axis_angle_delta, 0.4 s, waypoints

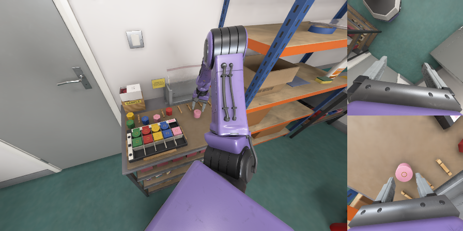R 339 -613 845, 0 0 -100, 94 35 1, 56. L 429 401 1100, 0 0 -100, 0 100 0, 94. Base. Head -50 47. Camera 101 -63 1379, 44 -53 -73, -77 -64 0

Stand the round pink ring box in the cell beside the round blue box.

right position: -0.1 -0.1 -2.6; rotation: -1.00 0.02 0.06 0.4
left position: 0.0 0.1 0.0
base: 0.0 0.0 0.0
